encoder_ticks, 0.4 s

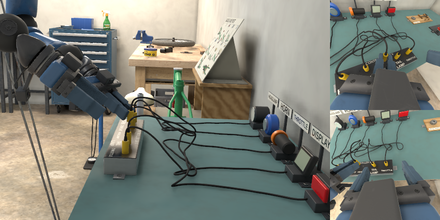R joints -22 -46 133 -21 -39 27, 328 -169 1007, 77 7 -63, 10 -100 0, 94. L joints -49 -24 109 -30 -29 35, 373 -35 958, 73 -46 -50, -53 -85 0, 13. Torso joints 816. Base. Camera 456 -947 1201, 1 97 -25, 100 0 4
1799,1527,3559,1815,1603,2350,94,1495,1770,3292,1708,1714,2448,13,816,0,0,2048

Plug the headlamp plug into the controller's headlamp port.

1799,1527,3559,1815,1603,2350,94,1483,1774,3203,1468,1815,2693,0,816,0,0,2048
